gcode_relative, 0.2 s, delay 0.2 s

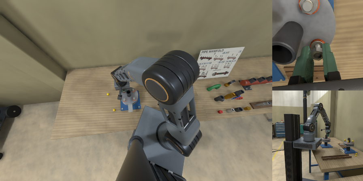R 231 384 984, -1 0 -100, -49 87 0, 18. Base. Head 22 65. Camera -4 189 1589, 39 16 -91, 37 -93 0

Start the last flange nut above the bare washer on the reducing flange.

G91 G1 X0.2 Y0.1 Z-3.7 A0.0 B0.0 C0.0 S0.3
